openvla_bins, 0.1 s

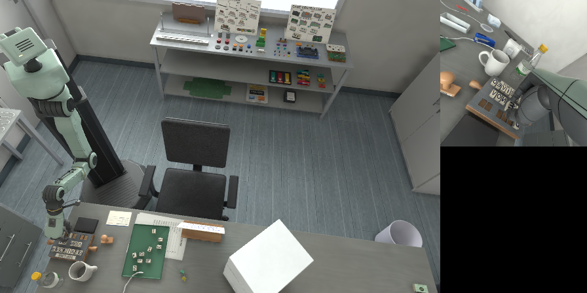R -768 444 1338, -4 55 84, -12 83 -55, 7, tips 19 37 148, 21 73 150, 9 54 76, -13 52 67. Base. Camera 1500, 5 -55 -84

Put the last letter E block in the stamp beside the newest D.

119 128 134 127 127 129 0 128 128 128 128 128 128 128 128 128 128 128 128 128 128 128
